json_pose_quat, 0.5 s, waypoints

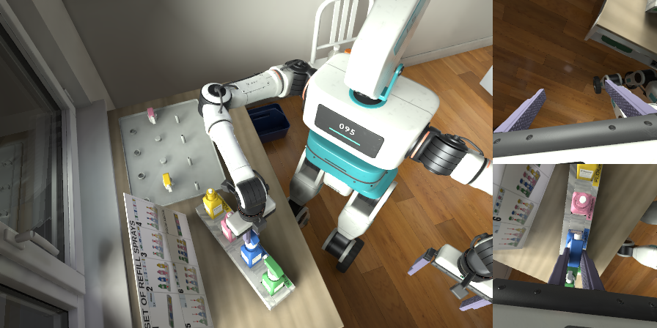R 498 -60 239, 0 -1 -100, -98 21 -1, 23. L 300 410 253, 0 0 -100, 0 -100 0, 128. Base. Camera 779 185 1168, -42 -37 -83, -64 76 -2
{"right": {"position": [0.498, -0.060, 0.239], "rotation": [0.001, 0.629, -0.777, 0.004], "gripper": 0.023}, "left": {"position": [0.300, 0.410, 0.253], "rotation": [0.000, 1.000, 0.000, 0.000], "gripper": 0.128}, "base": [0.000, 0.000, 0.000]}

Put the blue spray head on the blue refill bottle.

{"right": {"position": [0.498, -0.060, 0.232], "rotation": [0.004, 0.625, -0.781, 0.001], "gripper": 0.000}, "left": {"position": [0.299, 0.410, 0.254]}}
